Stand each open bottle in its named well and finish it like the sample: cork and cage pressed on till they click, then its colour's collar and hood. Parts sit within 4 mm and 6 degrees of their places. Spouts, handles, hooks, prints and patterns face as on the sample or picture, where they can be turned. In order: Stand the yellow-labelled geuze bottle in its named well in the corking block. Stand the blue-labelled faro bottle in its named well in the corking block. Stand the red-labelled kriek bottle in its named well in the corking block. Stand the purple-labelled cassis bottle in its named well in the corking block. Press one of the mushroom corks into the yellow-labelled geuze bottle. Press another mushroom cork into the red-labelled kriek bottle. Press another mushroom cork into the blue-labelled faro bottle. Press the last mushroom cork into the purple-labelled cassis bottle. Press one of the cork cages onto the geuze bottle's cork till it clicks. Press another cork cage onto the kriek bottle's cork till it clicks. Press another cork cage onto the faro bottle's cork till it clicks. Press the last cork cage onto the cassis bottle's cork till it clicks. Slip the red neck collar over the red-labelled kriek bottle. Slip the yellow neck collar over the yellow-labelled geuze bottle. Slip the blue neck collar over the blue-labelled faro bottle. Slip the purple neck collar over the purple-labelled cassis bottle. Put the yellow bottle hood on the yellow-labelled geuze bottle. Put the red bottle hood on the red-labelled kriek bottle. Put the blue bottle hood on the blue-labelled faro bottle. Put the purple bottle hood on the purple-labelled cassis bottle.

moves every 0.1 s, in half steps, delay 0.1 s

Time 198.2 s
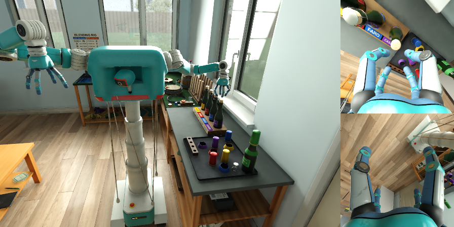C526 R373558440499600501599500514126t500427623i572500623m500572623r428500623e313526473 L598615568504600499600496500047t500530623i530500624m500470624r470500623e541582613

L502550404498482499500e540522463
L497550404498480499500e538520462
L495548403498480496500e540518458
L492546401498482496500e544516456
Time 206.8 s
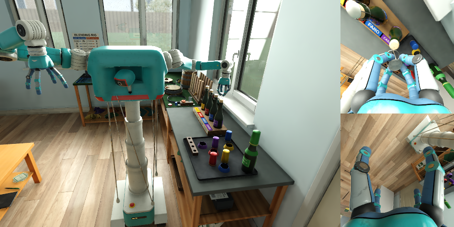C526 R373558440499600501599500514126t500427623i572500623m500572623r428500623e313526473 L600611576500600499600500509016t500515623i515500623m500485623r485500623e541570618

L501506510
hold
L500498500
hold
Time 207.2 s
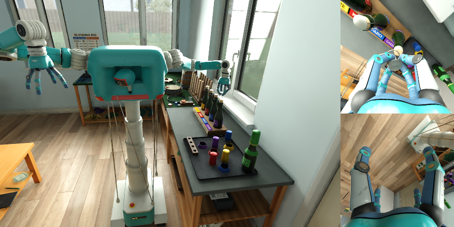C526 R373558440499600501599501514126t500427623i572500623m500572623r428500623e313526473 L600612578500600500600500507016t500515623i515500623m500485623r485500623e541570618

L503500499
L509508492
L518514485
L516518488
L507518495
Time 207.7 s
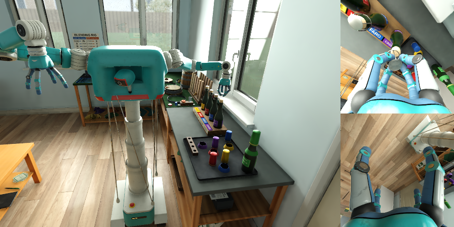C526 R373558440499600501599501514126t500427623i572500623m500572623r428500623e313526473 L603615576500600500600500507016t500515623i515500623m500485623r485500623e543572616

L501516498
L497516501
L494516506
L491514508t500503500i503500500m500496500r497500500
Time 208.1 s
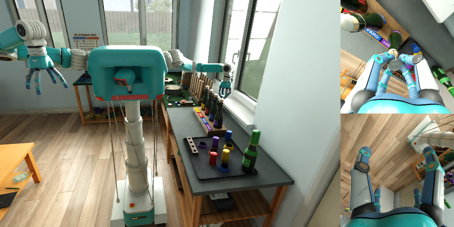C526 R373558440499600501599501514126t500427623i572500623m500572623r428500623e313526473 L603619576500600500600500507016t500515623i515500623m500485623r485500623e542573616

L488512509
L489510507t500504500i503500500m500496500r496500500
L495512504t500510500i510500500m500489500r489500500
L499512502t500510500i510500500
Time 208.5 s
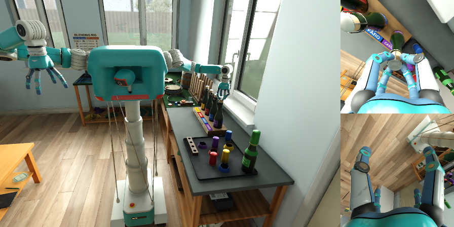C526 R373558440499600501599501514126t500427623i572500623m500572623r428500623e313526473 L601622578500600500600500507024t500519623i518500623m500481623r482500623e540575617

L500510500r492500500
Lt500500499i502500500m500499500r499500500
L499492502t500498500
L499482502t500495500i496500500m500504500r504500500
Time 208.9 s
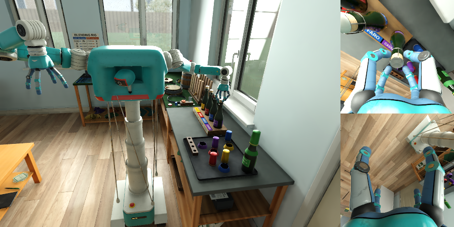C526 R373558440499600501599501514126t500427623i572500623m500572623r428500623e313526473 L601624578500600500600500507040t500526623i526500623m500474623r474500623e540575617

L500480500t500488500i488500500m500511500r511500500
L500484500i488500500m500512500r511500500
Lt500497499i496500499m500504499r504500499
Lt500497499i495500498m500505498r505500498
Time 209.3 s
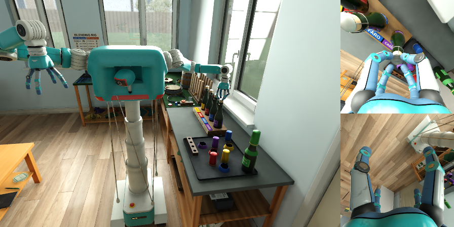C526 R373558440499600501599501514126t500427623i572500623m500572623r428500623e313526473 L601621578500600500600500507019t500515623i517500623m500483623r483500623e540574617

L500498500t500499500i499500500m500501500r501500500
Lt500497499i495500499m500504499r504500499
hold
Lt500498499i497500499m500503499
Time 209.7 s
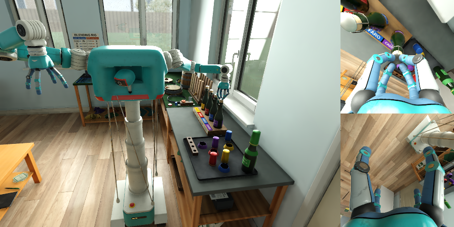C526 R373558440499600501599501514126t500427623i572500623m500572623r428500623e313526473 L601620578500600500600500507015t500514622i514500622m500486622r486500622e540574617

L500502500t500495498i492500496m500508496r508500496
L500506500t500488494i484500490m500517490r516500491
L500512500t500501500i500500501m500500501r500500501
L499516502t500497499i494500498m500506498r505500498
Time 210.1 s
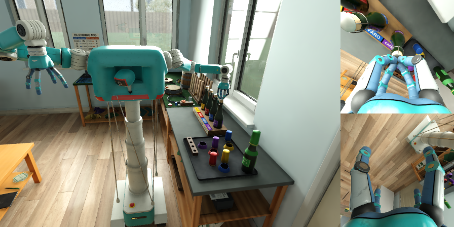C526 R373558440499600501599501514126t500427623i572500623m500572623r428500623e313526473 L601622578500600500600500507002t500508619i506500619m500493619r493500618e540574617

L499520502t500504503i504500503m500496503r496500503
L499528502t500499501i497500499m500503499r503500499
L499532502t500495497i490500494m500510494r510500494
Lt500495498r510500495
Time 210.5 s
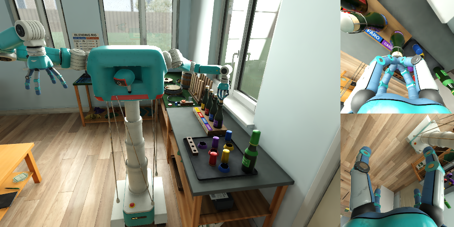C526 R372559440500600501599500514126t500427623i572500623m500572623r428500623e313526473 L601622578502600500600498507002t500508619i507500619m500493619r493500619e540574617

Li491500495m500509495r508500495
Lt500494498i489500494m500511494r510500494
Lt500492497i487500493m500513493r512500493
L499522502t500495498i490500494m500510494r509500494
L499506502t500506502i503500500m500497500r496500500
L499498502t500518504i518500504m500483504r482500504
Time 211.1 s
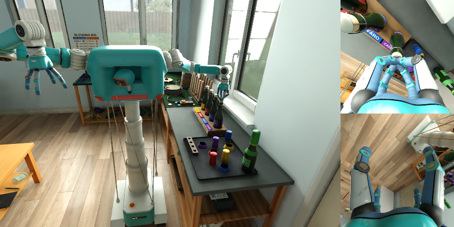C526 R372559440500600501599500514126t500427623i572500623m500572623r428500623e313526473 L601622578501600500600499507001t500507618i506500619m500493619r494500618e540574617

L499494502t500520505i523500505m500478505r477500505
L498488499t500516505i516500504m500484504r485500504
L496480495t500513502i517500502m500479503r485500502
L488478481500496500500t500516500i518500500m500480500r483500500
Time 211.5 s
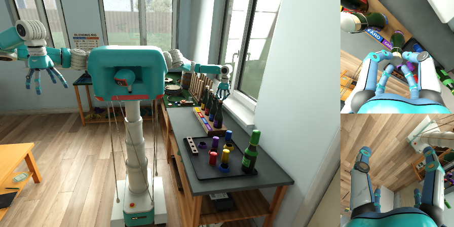C526 R373558440499600501599500514126t500427623i572500623m500572623r428500623e313526473 L601621577500600500600500507038t500526623i525500623m500475623r475500623e540573617

L474484460500494500500t500514500m500484500r484500500e503512495
L467498437500494500500m500492500
L467518421500492500500m500497500r495500500
L473538411500492500500i502500500
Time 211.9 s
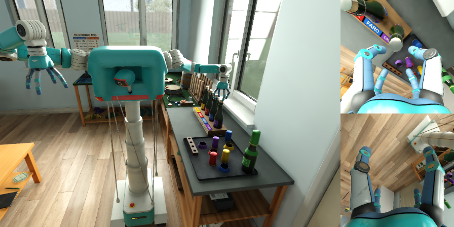C526 R373558440499600501599500514126t500427623i572500623m500572623r428500623e313526473 L595619567500600500599500511069t500541623i541500623m500459623r459500623e542577615

L482554411500494500500
L487560414500494500500
L487564419500494500500
L486566420498494499500
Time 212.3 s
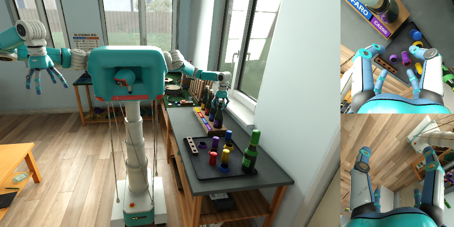C526 R373558440499600500599500514126t500427623i572500623m500572623r428500623e313526473 L591631548500600501599500516070t500541623i542500623m500458623r458500623e549587605

L481566420498494499500
L478564421500494500500e509554440
L477564423500492500500
L474566421500492500500
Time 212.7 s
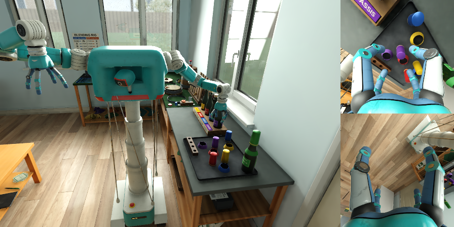C526 R373558440499600500599501514126t500427623i572500623m500572623r428500623e313526473 L587646530500600500598500521070t500541623i542500623m500458623r458500623e551598592

L474564421500494500500
L474562421498494499500
L474562421498494499500
L478568434500494500500
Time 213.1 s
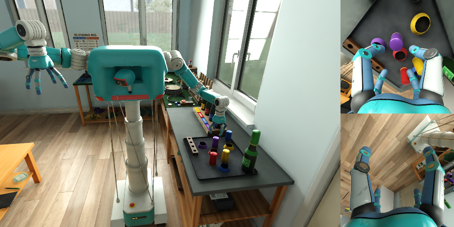C526 R373558440499600501599501514126t500427623i572500623m500572623r428500623e313526473 L581661513500600500596500527070t500541623i542500623m500458623r458500623e551608577

L485578457500494500500
L491576479500494500500
L496558495498496499500
L497536501498498499500
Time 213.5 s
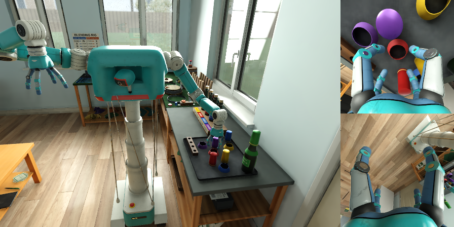C526 R373558440499600501599501514126t500427623i572500623m500572623r428500623e313526473 L578677504500600501595500531070t500541623i542500623m500458623r458500623e548613569

L499514502
hold
hold
hold
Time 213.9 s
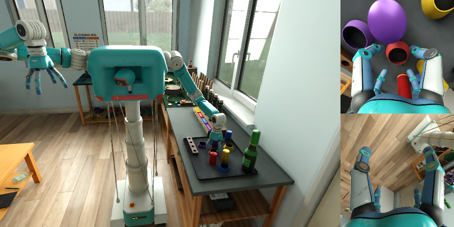C526 R373558440499600501599501514126t500427623i572500623m500572623r428500623e313526473 L578680504500600500595500531070t500541623i542500623m500458623r458500623e548614569

hold
L501512498t500497500i497500500m500504500r504500500
L501526498t500498500i498500500m500502500r502500500
L500530500t500497500i497500500m500503500r503500500
L499526502m500502500r502500500
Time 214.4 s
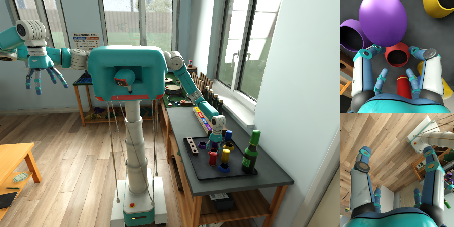C526 R373558440499600501599501514126t500427623i572500623m500572623r428500623e313526473 L578685504500600500595500531066t500539624i540500623m500460623r460500623e547614568

L500514500i499500500m500501500r501500500
Li499500500m500501500r501500500
hold
Lt500495500i496500500m500504500r504500500
Lt500494500i490500500m500510500r510500500
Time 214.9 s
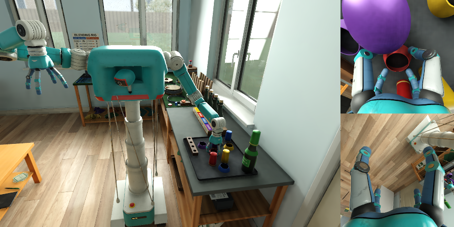C526 R373558440499600501599501514126t500427623i572500623m500572623r428500623e313526473 L579687504500600500595500531064t500538624i539500623m500461623r461500623e547615567

Lt500494500i495500500m500505500r505500500
Lt500494500i495500500m500505500r505500500
L499498502t500497499i498500499m500503499r502500499
Lt500498499r503500499
